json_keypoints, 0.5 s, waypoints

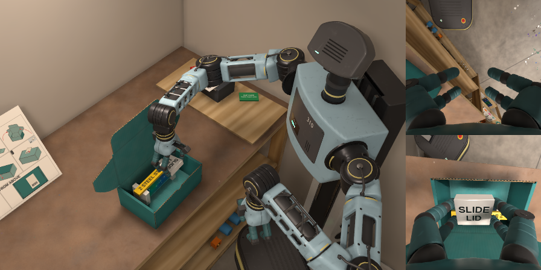R 511 -113 172, -7 6 -100, 75 66 -1, 57, tips 19 -35 131, 19 38 131, -19 37 131, -19 -36 131. L 348 229 255, 0 0 -100, 0 100 0, 41, tips 19 29 113, 19 -29 113, -19 -28 113, -19 28 112. Base. Camera 648 778 1311, -18 -65 -74, -97 25 2
{"right": {"points": [519.3, -120.2, 291.7, 482.3, -137.9, 172.6, 540.1, -87.4, 171.9], "thumb": [18.6, -35.1, 130.5], "index": [18.6, 37.8, 131.0], "middle": [-18.6, 37.0, 131.2], "ring": [-18.6, -36.1, 131.2]}, "left": {"points": [348.6, 228.9, 374.7, 348.3, 259.9, 254.8, 348.2, 198.8, 254.6], "thumb": [18.6, 28.7, 112.9], "index": [18.6, -28.7, 112.8], "middle": [-18.6, -28.4, 112.6], "ring": [-18.6, 27.7, 111.9]}, "base": [0.0, 0.0, 0.000]}

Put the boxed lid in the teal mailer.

{"right": {"points": [564.4, -72.7, 275.3, 532.9, -82.7, 155.8, 580.2, -42.8, 156.0], "thumb": [18.6, -18.0, 127.1], "index": [18.6, 9.8, 125.1], "middle": [-18.6, 10.0, 125.4], "ring": [-18.6, -9.9, 125.4]}, "left": {"points": [348.5, 229.8, 374.5, 348.2, 260.7, 254.5, 348.1, 199.5, 254.4], "thumb": [18.5, 28.8, 112.7], "index": [18.6, -28.8, 112.6], "middle": [-18.6, -28.6, 112.4], "ring": [-18.6, 27.9, 112.2]}, "base": [0.0, -0.1, 0.000]}
